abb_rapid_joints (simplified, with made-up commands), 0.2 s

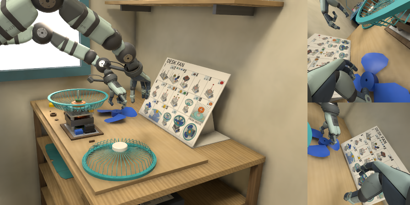R joints 134 23 11 87 1 -17 -40, 618 -241 162, 0 0 -100, 91 41 -1, 59, tips 12 3 104, 20 75 105, 5 75 105, -8 34 55. L joints 102 -7 10 47 -28 -32 -40, 633 -11 54, 0 0 -100, -39 92 0, 34, tips 12 -8 92, 12 -72 94, 5 -37 62, -8 -34 55. Torso joints 703. Base. Camera 119 -1154 469, 50 81 -30, 86 -52 4
T_ROB_R: MoveAbsJ [134.1,22.8,10.7,86.9,1.0,-17.2,-40.5], v10, fine, tool0;
T_ROB_R: g_MoveTo 59.1;
T_ROB_R: Set_thumb [12.4,3.3,104.4];
T_ROB_R: Set_index [20.2,75.0,105.4];
T_ROB_R: Set_middle [5.5,75.0,105.5];
T_ROB_R: Set_ring [-8.4,34.0,55.1];
T_ROB_L: MoveAbsJ [101.8,-6.8,9.5,46.7,-27.7,-31.6,-40.1], v10, fine, tool0;
T_ROB_L: g_MoveTo 34.0;
T_ROB_L: Set_thumb [12.3,-7.6,92.4];
T_ROB_L: Set_index [12.5,-71.7,93.8];
T_ROB_L: Set_middle [5.0,-36.6,62.2];
T_ROB_L: Set_ring [-8.4,-33.9,55.3];
Set_torso [702.5];
Set_base [0.0,0.0,0.0];

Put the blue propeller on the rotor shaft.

T_ROB_R: MoveAbsJ [134.1,22.8,10.7,86.8,1.1,-17.3,-40.4], v10, fine, tool0;
T_ROB_R: Set_thumb [12.3,3.6,104.4];
T_ROB_R: Set_index [20.2,74.8,105.4];
T_ROB_R: Set_middle [5.3,75.1,105.4];
T_ROB_R: Set_ring [-8.3,34.0,55.2];
T_ROB_L: MoveAbsJ [101.7,-6.8,9.5,46.4,-27.8,-31.8,-40.1], v10, fine, tool0;
T_ROB_L: g_MoveTo 34.1;
T_ROB_L: Set_thumb [12.2,-7.3,92.5];
T_ROB_L: Set_index [12.1,-71.6,93.4];
T_ROB_L: Set_middle [5.0,-36.6,62.6];
T_ROB_L: Set_ring [-8.4,-34.0,55.7];
Set_base [0.0,-0.1,0.0];
